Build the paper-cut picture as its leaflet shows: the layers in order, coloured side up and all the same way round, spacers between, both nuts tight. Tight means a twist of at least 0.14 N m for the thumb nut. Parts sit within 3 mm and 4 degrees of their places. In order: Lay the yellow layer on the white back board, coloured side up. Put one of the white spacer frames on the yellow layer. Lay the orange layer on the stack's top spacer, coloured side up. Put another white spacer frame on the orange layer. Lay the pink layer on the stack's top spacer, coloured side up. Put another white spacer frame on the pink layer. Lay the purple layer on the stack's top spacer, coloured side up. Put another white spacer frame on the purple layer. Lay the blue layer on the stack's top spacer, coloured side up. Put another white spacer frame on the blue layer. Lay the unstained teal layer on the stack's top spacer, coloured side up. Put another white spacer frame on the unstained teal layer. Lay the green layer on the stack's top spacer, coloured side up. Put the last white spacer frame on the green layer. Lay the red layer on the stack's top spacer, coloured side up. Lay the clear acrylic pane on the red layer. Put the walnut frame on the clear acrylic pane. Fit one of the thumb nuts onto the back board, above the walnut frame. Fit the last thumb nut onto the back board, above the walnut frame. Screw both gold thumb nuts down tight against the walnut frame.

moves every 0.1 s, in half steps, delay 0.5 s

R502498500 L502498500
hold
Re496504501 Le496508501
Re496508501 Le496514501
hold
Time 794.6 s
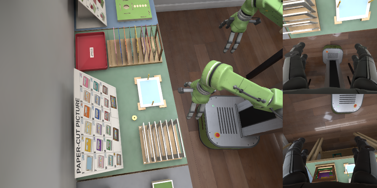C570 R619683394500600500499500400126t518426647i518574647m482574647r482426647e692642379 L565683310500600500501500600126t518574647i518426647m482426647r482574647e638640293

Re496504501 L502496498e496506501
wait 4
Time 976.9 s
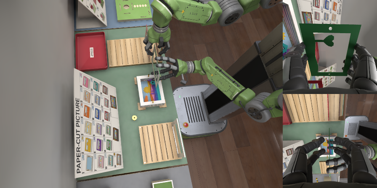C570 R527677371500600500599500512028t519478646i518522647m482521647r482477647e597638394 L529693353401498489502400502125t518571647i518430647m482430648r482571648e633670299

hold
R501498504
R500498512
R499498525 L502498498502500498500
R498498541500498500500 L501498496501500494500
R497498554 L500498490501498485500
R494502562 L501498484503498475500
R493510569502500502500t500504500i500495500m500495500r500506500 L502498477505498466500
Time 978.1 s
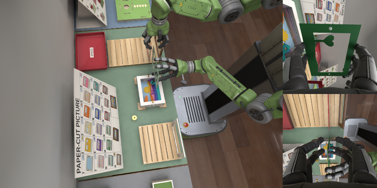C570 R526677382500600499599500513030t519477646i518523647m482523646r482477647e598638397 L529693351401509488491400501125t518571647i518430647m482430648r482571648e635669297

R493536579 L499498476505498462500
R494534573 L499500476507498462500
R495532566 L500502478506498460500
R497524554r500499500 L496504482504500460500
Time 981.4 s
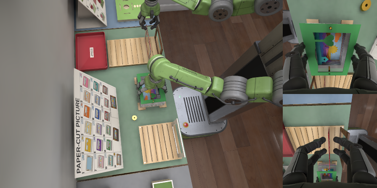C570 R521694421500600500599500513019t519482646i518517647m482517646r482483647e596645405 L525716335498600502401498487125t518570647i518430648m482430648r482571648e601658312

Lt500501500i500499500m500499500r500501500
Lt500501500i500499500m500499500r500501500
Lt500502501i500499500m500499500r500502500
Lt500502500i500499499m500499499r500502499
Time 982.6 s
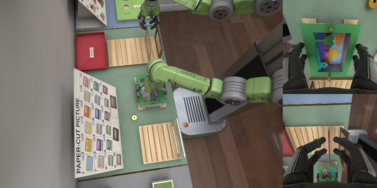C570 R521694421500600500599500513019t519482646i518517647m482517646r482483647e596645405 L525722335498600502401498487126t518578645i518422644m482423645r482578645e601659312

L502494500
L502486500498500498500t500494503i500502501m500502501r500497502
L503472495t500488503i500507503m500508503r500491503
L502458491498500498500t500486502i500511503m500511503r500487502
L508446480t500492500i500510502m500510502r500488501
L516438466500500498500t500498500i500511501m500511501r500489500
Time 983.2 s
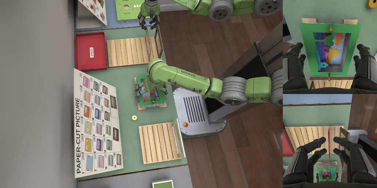C570 R521694421500600500599500513019t519482646i518517647m482517646r482483647e596645405 L525721335498600502401498487126t518579644i518421644m482422644r482579644e601659312

L527436450i500512500m500511500r500489500
L534436438t500495500i500511500m500511500r500489500
L541440431t500492500i500511500m500510500r500489500
L543444428t500491500i500511500m500511500r500489500
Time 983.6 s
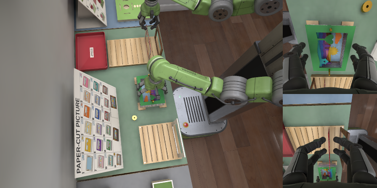C570 R521694421500600500599500513019t519482646i518517647m482517646r482483647e596645405 L526715334499600500401499487120t518566647i518430647m482430647r482568647e600658312

L541452429t500492500i500511500m500511500r500488500
L538462433t500492500i500511500m500511500r500488500
L534478436t500491500i500511500m500511500r500488500
L532490434t500491500i500512500m500511500r500488500
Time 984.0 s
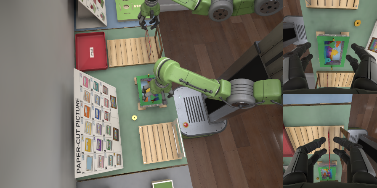C570 R521694421500600500599500513019t519482646i518517647m482517646r482483647e596645405 L531701323499600501401499487103t518562647i518443647m482443647r482555647e605656308

L531498433t500491500i500512500m500512500r500488500
L531502433t500491500i500512500m500512500r500488500
L529506433t500490500i500512500m500513500r500488500
L529506433t500488500i500513500m500513500r500489500
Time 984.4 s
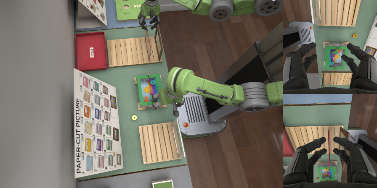C570 R521694421500600500599500513019t519482646i518517647m482517646r482483647e596645405 L540691307499600501401499487076t518550647i518458647m482458647r482539647e614652303

L529504433t500488500i500506500m500506500r500494500
L528504437t500487500i500506500m500506500r500496500
L527504443t500487500
L523504451t500496498i500510497m500510497r500492497
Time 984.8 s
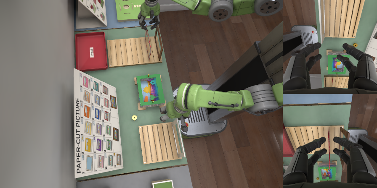C570 R521694421500600500599500513019t519482646i518517647m482517646r482483647e596645405 L546692294499600501401500487053t518540647i518470647m482470647r482526647e619652302

L517502464t500498500i500502500m500502500r500499500
L512500477t500498500r500501500
L506500489i500497501m500497501
hold
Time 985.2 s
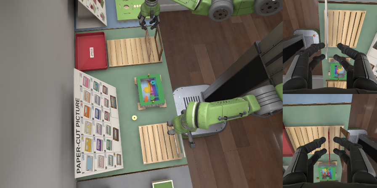C570 R521694421500600500599500513019t519482646i518517647m482517646r482483647e596645405 L552693279500600501401500487025t518522647i518481647m482481647r482518647e623652300

Lt500499500
hold
hold
hold
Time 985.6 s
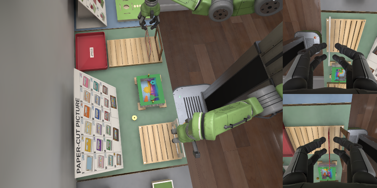C570 R521694421500600500599500513019t519482646i518517647m482517646r482483647e596645405 L555693273500600500401500487019t518519647i518483647m482483647r482517646e624652300

L502506502
L502514502
L502522500
L502526500
L502524500
L502516500
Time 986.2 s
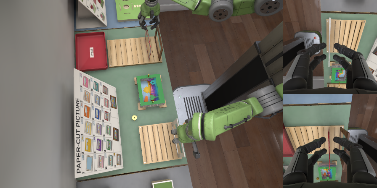C570 R521694421500600500599500513019t519482646i518517647m482517646r482483647e596645405 L555694273500600500401500487019t518518647i518482647m482482647r482517646e624652300

L504508499
hold
hold
Lt500497500i500503500m500503500r500498500
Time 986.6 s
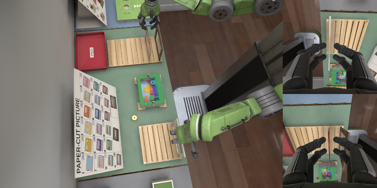C570 R521694421500600500599500513019t519482646i518517647m482517646r482483647e596645405 L555699273500600500401500487019t518518647i518482647m482482647r482517646e625654300

Lt500495500i500505500m500506500r500495500
Lt500495500i500505500
Lt500495500i500505500m500506500r500495500
Lt500495500i500505500m500506500r500495500
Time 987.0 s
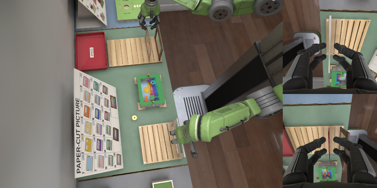C570 R521694421500600500599500513019t519482646i518517647m482517646r482483647e596645405 L555700273500600500401500487019t518518647i518482647m482482647r482517646e625655300

Lt500495500i500505500m500506500r500495500
Lt500495500i500506500m500506500r500495500
Lt500500499i500506500m500501499r500495500
Lt500493497i500509496m500511495r500491496
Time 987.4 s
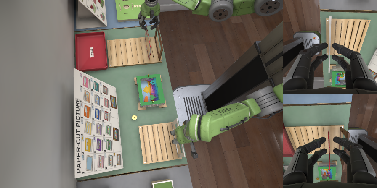C570 R521694421500600500599500513019t519482646i518517647m482517646r482483647e596645405 L555700273500600500401500487008t518512647i518487647m482488647r482513646e625655300

Lt500481489i500526484m500528483r500474485
Lt500470482i500538471m500540471r500461471
Lt500469479i500541467m500543466r500459467
Lm500542467
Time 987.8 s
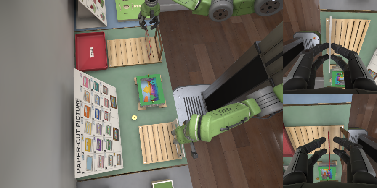C570 R521694421500600500599500513019t519482646i518517647m482517646r482483647e596645405 L555700273500600500401500487001t518509647i518492648m482492647r482509647e625655300

hold
Lr500460469
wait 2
L500494500
L500488500
L500478502
L499470504500498502500
L485468515500498508500
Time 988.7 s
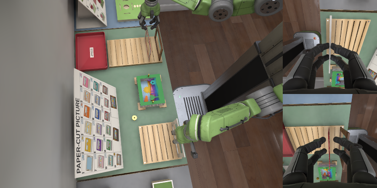C570 R521694421500600500599500513019t519482646i518517647m482517646r482483647e596645405 L555700273500600500401500487000t518506646i518494646m482494646r482507646e625655300

L467472529497500515500
L446478548496500521500e495508505
L432482558497500527500e495512505
Re498490500 L429484565498500531500
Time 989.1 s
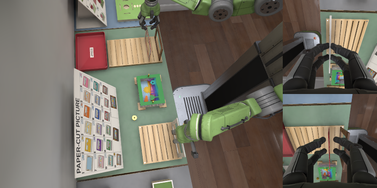C570 R521694421500600500599500513019t519482646i518517647m482517646r482483647e596645405 L554696274499600500401499487000t518506646i518493646m482494646r482507646e624653300

L432484569498500531500
L435482572496500531500
L437484574498500529500
L440484575498500529500
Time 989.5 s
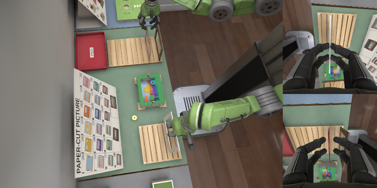C570 R521694421500600500599500513019t519482646i518517647m482517646r482483647e596645405 L543691283485599497402485487000t518506646i518493646m482494646r482507646e623655301

L440484577498500529500
L448486574498500529500
L459492569498502531500
L486506560496502533500
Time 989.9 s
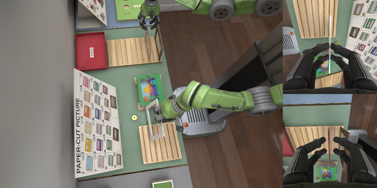C570 R521694421500600500599500513019t519482646i518517647m482517646r482483647e596644405 L528688298465593495407464487000t518506646i518493646m482494646r482507646e621658303

L512520551496500533500
L533530542497500535500
L540532539497500535500
L544534538497500535500
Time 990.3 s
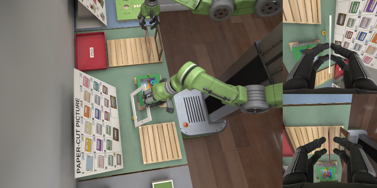C570 R521694421500600500599500513019t519482646i518517647m482517646r482483647e596644405 L517685312449586493415448488000t518506646i518493646m482494646r482507646e619660304

L542536538497502535500
L542538538495502536500
L540538539495500536500
L542538536496500533500
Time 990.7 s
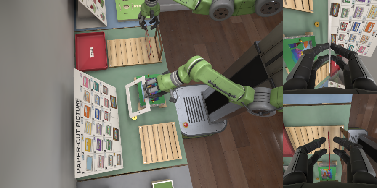C570 R521694421500600500599500513019t519482646i518517647m482517646r482483647e596644405 L520690323428568490432427491000t518506646i518493646m482494646r482507646e634665301

L541538533496502533500
L540540527496502533500
L539540523498500531500
L536538519498500529500
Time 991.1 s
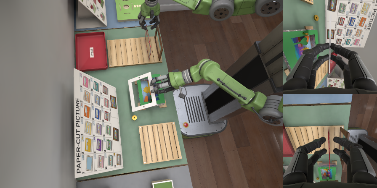C570 R521694421500600500599500513019t519482646i518517647m482517646r482483647e596644405 L528697332413547487453412494000t518506646i518493646m482494646r482507646e644667293

L532536516497500527500
L523524512498502519500t500471481i500541467
L516512507500502510500
L509504502501500504500
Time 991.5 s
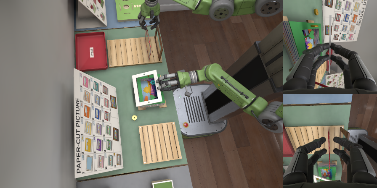C570 R521694421500600500599500513019t519482646i518517647m482517646r482483647e596644405 L536705338404525487475403497000t518506646i518493646m482494646r482507646e642668289

hold
hold
R500504498 L502502500
R497512496 L502506500
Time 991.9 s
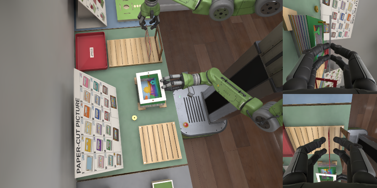C570 R521694421500600500599500513019t519482646i518517647m482517646r482483647e596644405 L541710341401511488489401498000t518506646i518493646m482494646r482507646e639670290

R497522496 L504510497500500498500
R498528498 L504510497499502496500
R500524500 L502512498500502492500
R502516500t500502500i500497500m500498500r500503500 L502512500502500489500
Rt500504500i500495500m500496500r500505500 L502510500500500490500
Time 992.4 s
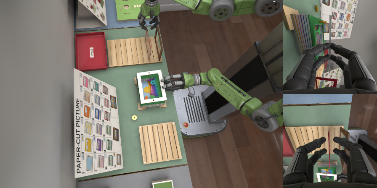C570 R521694420500600500599500513019t519482646i518517647m482517646r482483647e595644405 L541711341401511487489401498000t518506646i518493646m482494646r482507646e638670290

Ri500495500m500496500r500505500 L502508500500500492500t500477487i500534477m500533478r500467478
Rt500504500i500495500m500495500r500506500 Lt500492496i500513494m500513494r500488494
Rt500504500i500495500m500495500r500506500 L502500500t500501500i500499500m500499500r500500501
Rt500504500i500495500m500495500r500506500 Lt500501500r500501500
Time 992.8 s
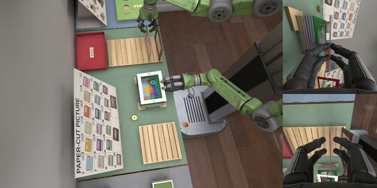C570 R520700420500600500599500513019t519482646i518517647m482517646r482483647e595646405 L541714341402515488485401498000t518506646i518493646m482494646r482507646e639670290

Rt500504500i500495500m500495500r500506500 Lt500501500i500499500m500499500r500501500
Rt500504500i500495499m500495500 Lt500502499i500499499m500499499r500502499
Rt500504500i500499499m500495500r500501499 Li500498499m500499499r500502499
Rt500504501m500500499 Lt500502499m500499499
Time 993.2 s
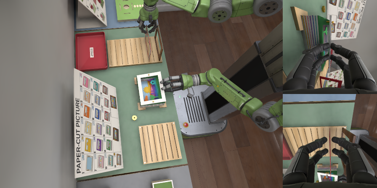C570 R520700420500600500599500513008t519487646i518511647m482512646r482489647e595647405 L541715341403520488481402498000t518507646i518493647m482493647r482508646e639670290

Rt500510495i500482491m500483491r500520490 Lt500500501i500499500m500499500
Rt500521486i500466478m500467478r500536477 Lt500500501i500498501m500498501r500501501
Rt500529478i500456465m500457465r500544465 Lt500501501
Rt500528480i500457466m500458467r500543466 Lm500498500
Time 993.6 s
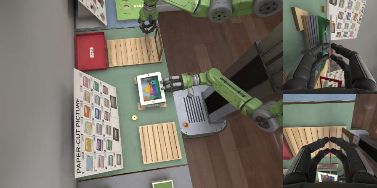C570 R520700420500600500599500513000t519492646i518508647m482508647r482493648e595647405 L541715341403520488480402498003t518510646i518490646m482491647r482510646e639670290

Ri500458467 Lr500501500
hold
hold
R502494500
